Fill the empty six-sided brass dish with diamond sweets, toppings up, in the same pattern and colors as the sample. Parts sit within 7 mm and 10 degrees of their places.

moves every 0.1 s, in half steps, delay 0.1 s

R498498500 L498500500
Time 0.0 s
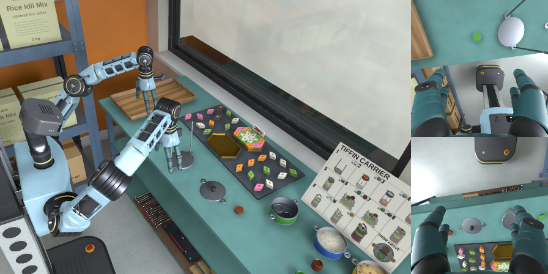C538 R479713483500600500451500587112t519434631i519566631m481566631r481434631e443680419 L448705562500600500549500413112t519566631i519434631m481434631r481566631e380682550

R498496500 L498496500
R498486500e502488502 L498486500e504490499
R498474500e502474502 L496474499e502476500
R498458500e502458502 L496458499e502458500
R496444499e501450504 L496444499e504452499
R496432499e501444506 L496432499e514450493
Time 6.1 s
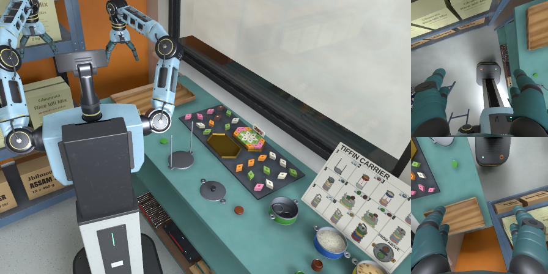C538 R415671598500600500407500464112t519434631i519566631m481566631r481434631e474637553 L333662580500600500593500536112t519566631i519434631m481434631r481566631e335640510

hold
hold
hold
R519508508504504501500t500502500i500498500m500498500r500502500e521510507
R541518519509510504500t500512500i500488500m500488500r500512500e547518510
R573530532515516505500e581530513
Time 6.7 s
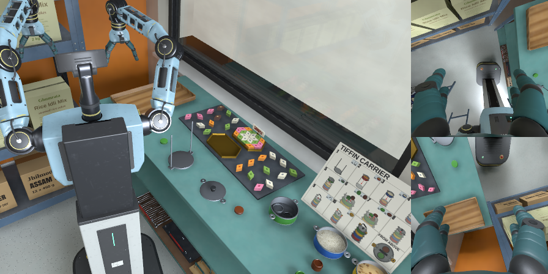C538 R416671599500600500406500465112t519435631i519565631m481565631r481435631e474638554 L333662580500600500593500536112t519566631i519434631m481434631r481566631e335640510

R597538541521522507500t500511500i500489500m500489500r500511500e600542511
R611544546523526505500t500511499i500490499m500490499r500510499e610556511
R615546547523528505500t500511500i500489500m500489500r500511500e605562504
R615546543522528503500t500511500i500489500m500489500r500511500e600570501
R616546541520528502500t500512500i500488500m500488500r500512500e593572494
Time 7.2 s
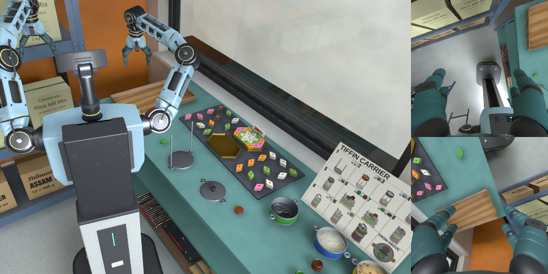C538 R434679607497599514402500479079t519454631i519548631m481548631r481452631e494646555 L333662580500600500593500536112t519566631i519434631m481434631r481566631e335639510

R617546536520530502500t500512500i500489500m500489500r500511500e588578492
R620548534518532500500t500512500i500489500m500489500r500511500e579578486
R621546528516532499500t500512500i500488500m500488500r500512500
R622546524515532497500t500505500i500489500m500489500r500511500
R623544518513534497500t500504500i500494500m500494500r500506500
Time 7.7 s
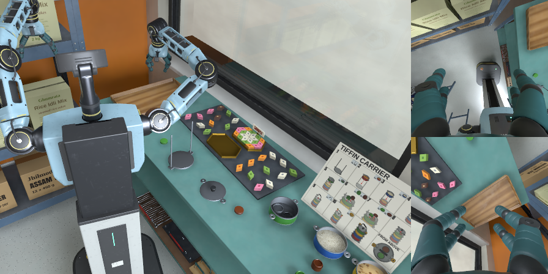C538 R458688616499596528400499500044t519472631i519532631m481532631r481468631e512662553 L333662580500600500593500536112t519566631i519434631m481434631r481566631e335640510

R624544512509534496500i500498499m500498499r500502499
R625544507507536497500t500508499i500491498m500491498r500509498
R625542500505536497500t500501500i500498500m500498500r500502500
R626542493503538497500
R626540484498538498500
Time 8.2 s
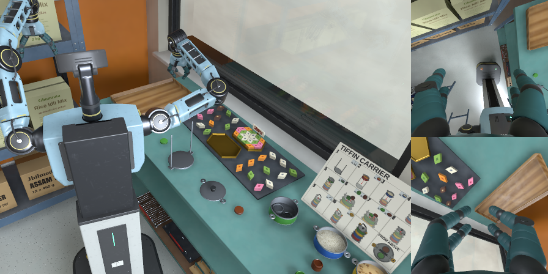C538 R484698619507594534403499523027t519479631i519522630m481522630r481478630e524678547 L333662580500600500593500536112t519566631i519434631m481434631r481566631e335640510

R625538478496538499500i500501500m500501500r500499500
R625536470494538501500
R623534461491538502500e518554465
R622530455489538504500
R620528446485538505500
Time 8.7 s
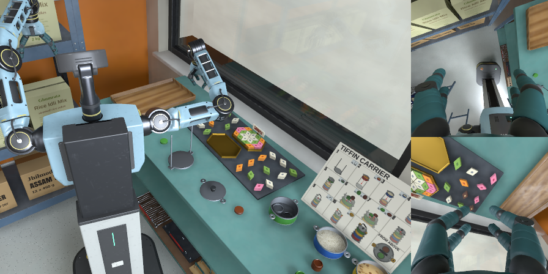C538 R510706615514595529412498548032t519476631i519524631m481524631r481476631e529693540 L333662580500600500593500536112t519566631i519434631m481434631r481566631e335640510

R617526439482538508500e515518458
R615524433481538512500e517500450
R612522426481538514500e519484441
R608516419480538516500e517476440
R603514414480536518500e514468444 Le500500502
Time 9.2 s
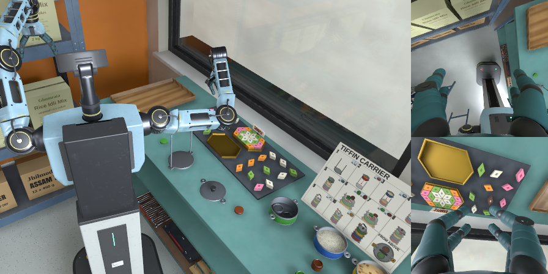C538 R534712603512598515428499569032t519476631i519524631m481524631r481476631e532697530 L333662580500600500593500536112t519566631i519434631m481434631r481566631e335640510

R599512409479534522500e511462447 Le502504502
R593510410480532524500e509460451 Le501506504
R579506419483528523500e504460464
R561502433488522518500e502466472
R536500457
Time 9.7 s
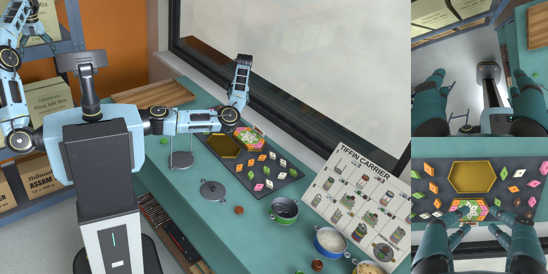C538 R554715586498600499446499584032t519476631i519524631m481524631r481476631e534690519 L333662580500600500593500536112t519566631i519434631m481434631r481566631e335640510

R515500477497506503500
hold
hold
hold
hold
hold
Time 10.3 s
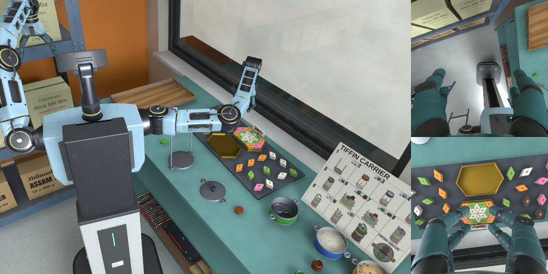C538 R558715580494600497451500587032t519476631i519524631m481524631r481476631e535688516 L333662580500600500593500536112t519566631i519434631m481434631r481566631e334640510

hold
hold
R497498495
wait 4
R498512479497502503500
R497528458497504505500e501488459
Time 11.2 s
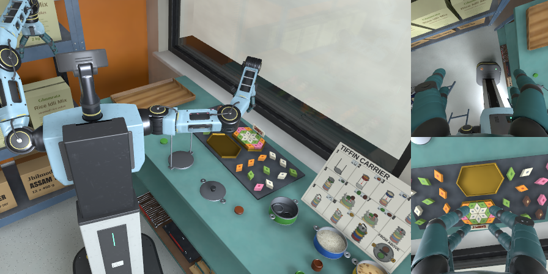C538 R558715580494600497451500587032t519476631i519524631m481524631r481476631e535688516 L333662580500600500593500536112t519566631i519434631m481434631r481566631e334640510

R495550429496506509500e498478426
R495564409495508513500e490460406
R494572396493510515500e482456402
R495576392493510515500e480468412
R492580394493510515500
